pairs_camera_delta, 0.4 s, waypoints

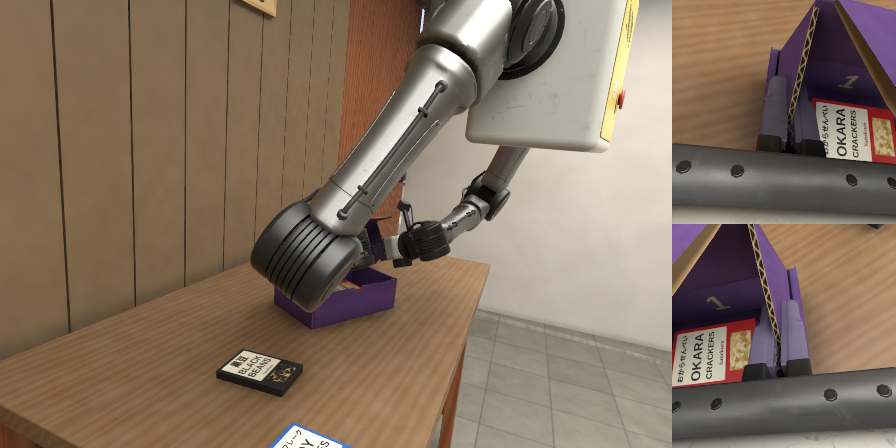R 111 70 1091, -58 18 80, 80 -5 59, 2. L -71 82 957, -59 18 78, 79 -8 61, 2. Base. Camera 424, 8 -98 -21

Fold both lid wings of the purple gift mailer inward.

R: position x=+3 y=-2 z=+4 rotation rx=+2.3 ry=-3.7 rz=-3.3 grip=-2 | L: position x=-5 y=+2 z=-2 rotation rx=-2.3 ry=+4.2 rz=+3.4 grip=+23
